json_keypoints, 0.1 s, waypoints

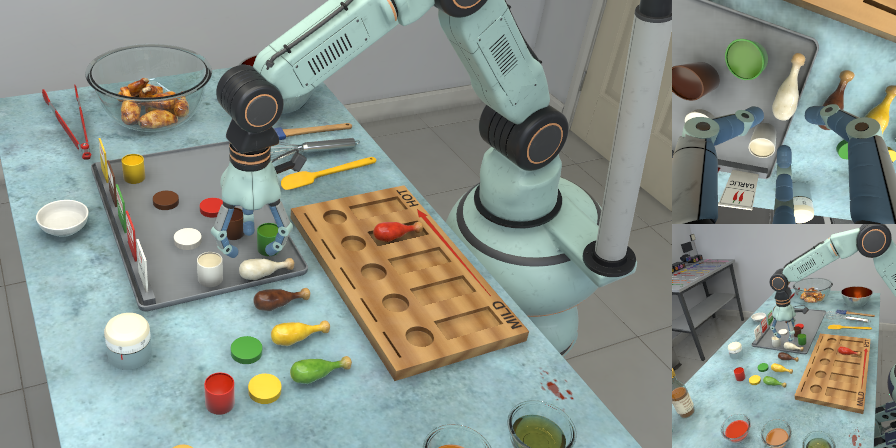R 496 53 80, -1 1 -100, 24 97 0, 50, tips 0 -33 146, 29 17 146, -29 17 146. Base. Camera 822 978 871, -36 -71 -61, -91 41 7
{"arm": {"points": [497.4, 51.8, 200.0, 487.8, 18.5, 79.9, 504.9, 86.6, 80.2], "thumb": [0.0, -32.8, 146.4], "index": [28.9, 16.8, 146.5], "middle": [-28.6, 16.8, 146.2]}, "base": [0.0, 0.0, 0.000]}

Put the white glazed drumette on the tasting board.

{"arm": {"points": [496.4, 52.0, 180.2, 487.3, 18.7, 60.0, 504.9, 86.8, 60.4], "thumb": [0.0, -32.9, 146.4], "index": [29.1, 16.8, 146.4], "middle": [-28.6, 17.0, 146.1]}, "base": [0.7, -0.5, 0.000]}
